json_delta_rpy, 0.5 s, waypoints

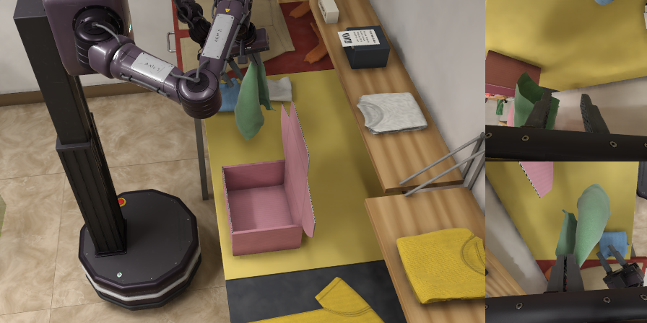R 496 -76 399, 30 27 -91, -95 17 -26, 2. L 451 97 186, 49 -64 -59, 79 61 0, 41. Base. Camera 287 -1337 1397, 8 66 -75, 99 -14 -1

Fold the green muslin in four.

{"right": {"position": {"x": 2.1, "y": -2.7, "z": 1.9}, "rotation": {"roll": -6.8, "pitch": 8.7, "yaw": 2.3}, "grip": 0.00}, "left": {"position": {"x": 1.7, "y": 3.2, "z": -4.7}, "rotation": {"roll": -0.7, "pitch": -0.5, "yaw": -4.7}}, "base": {"forward": -0.1, "left": 0.0, "turn_left": 0.0}}
